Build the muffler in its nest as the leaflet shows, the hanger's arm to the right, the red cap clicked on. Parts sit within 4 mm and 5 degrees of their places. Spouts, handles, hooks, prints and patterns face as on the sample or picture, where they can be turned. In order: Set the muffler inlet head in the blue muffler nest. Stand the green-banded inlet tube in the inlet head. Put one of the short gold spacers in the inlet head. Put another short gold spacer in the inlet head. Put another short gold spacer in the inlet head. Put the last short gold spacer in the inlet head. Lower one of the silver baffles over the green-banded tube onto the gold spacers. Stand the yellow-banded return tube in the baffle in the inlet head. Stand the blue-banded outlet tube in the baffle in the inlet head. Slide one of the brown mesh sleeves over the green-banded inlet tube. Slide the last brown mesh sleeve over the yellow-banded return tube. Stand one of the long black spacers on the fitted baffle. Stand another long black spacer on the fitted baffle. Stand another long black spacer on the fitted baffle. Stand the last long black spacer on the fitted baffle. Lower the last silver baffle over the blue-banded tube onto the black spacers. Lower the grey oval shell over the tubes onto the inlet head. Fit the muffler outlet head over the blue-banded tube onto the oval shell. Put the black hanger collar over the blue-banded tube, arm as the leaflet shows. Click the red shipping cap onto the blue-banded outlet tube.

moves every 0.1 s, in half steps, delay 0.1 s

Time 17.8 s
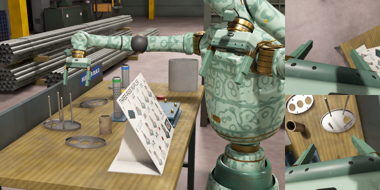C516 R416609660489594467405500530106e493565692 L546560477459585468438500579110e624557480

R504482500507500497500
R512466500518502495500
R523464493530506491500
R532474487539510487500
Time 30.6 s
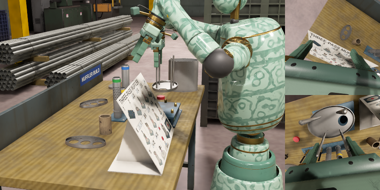C516 R514592674499600500478500403075e545546740 L489560560448585496493500600110e555557519

R484558480
R491540487
R498520496
hold
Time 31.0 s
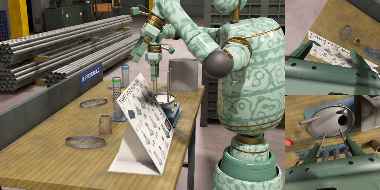C516 R510606670499600501477500403075e542555736 L489560560448585496493500600110e555557519

hold
R503496499
R503498499
R503506499498500499500
R501514498
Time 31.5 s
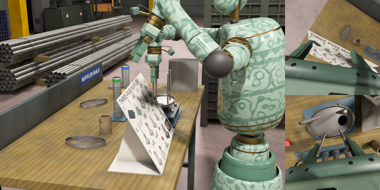C516 R510607670499600500477500403075e542556736 L489560560448585496493500600110e555557519

R501518498
R502516501
R502516501
R502518501
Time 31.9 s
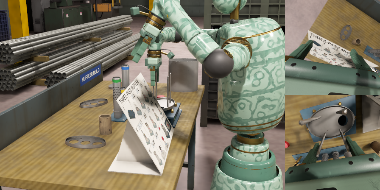C516 R510611670499600500477500403075e541559736 L489560560448585496493500600110e555557519

R503518499
R503514499
hold
R502500501
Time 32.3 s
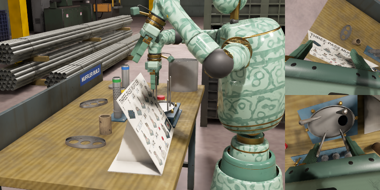C516 R510615670500600500477500403075e541561736 L489560560448585496493500600110e555557519

hold
hold
R501500498500500500524
hold
